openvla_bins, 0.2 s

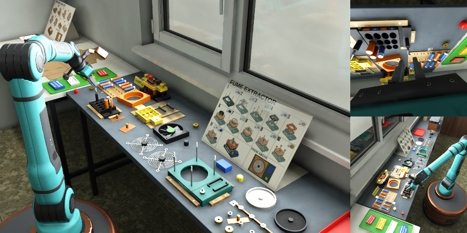R -417 -171 1871, 36 57 74, -74 -31 60, 23. Base. Camera 894, -2 -87 -49

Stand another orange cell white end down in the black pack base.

123 122 140 102 80 114 53 128 128 128
